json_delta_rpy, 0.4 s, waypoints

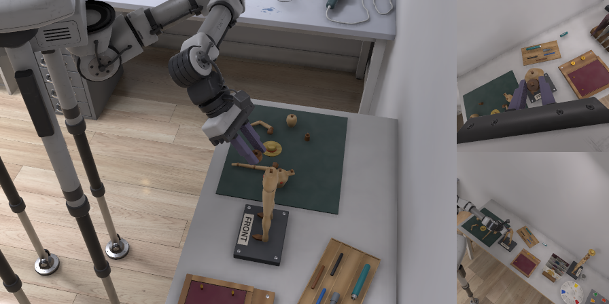R 543 -381 290, 49 -41 -77, -65 -76 -1, 25. Base. Camera 342 -1086 1098, 14 66 -74, 98 -21 -1

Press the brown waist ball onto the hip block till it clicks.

{"arm": {"position": {"x": 10.5, "y": -8.8, "z": -2.8}, "rotation": {"roll": -0.3, "pitch": 0.0, "yaw": -0.3}, "grip": 0.00}, "base": {"forward": -0.1, "left": -0.1, "turn_left": 0.0}}
